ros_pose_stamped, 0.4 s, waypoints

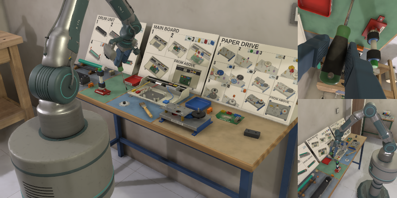R 603 38 146, 21 46 -86, -92 39 -2, 31. Base. Camera -819 -651 741, 83 31 -46, 32 -94 -6
pose: {position: {x: 0.6033, y: 0.0379, z: 0.1465}, orientation: {x: -0.533, y: 0.804, z: 0.138, w: 0.223}}
gripper: {position: 0.0312}
base: {forward: 0.0000, left: 0.0000, turn_left: 0.000}

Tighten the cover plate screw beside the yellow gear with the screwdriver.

pose: {position: {x: 0.6014, y: 0.0410, z: 0.1394}, orientation: {x: -0.548, y: 0.827, z: 0.064, w: 0.103}}
gripper: {position: 0.0180}
base: {forward: -0.0001, left: 0.0000, turn_left: 0.000}
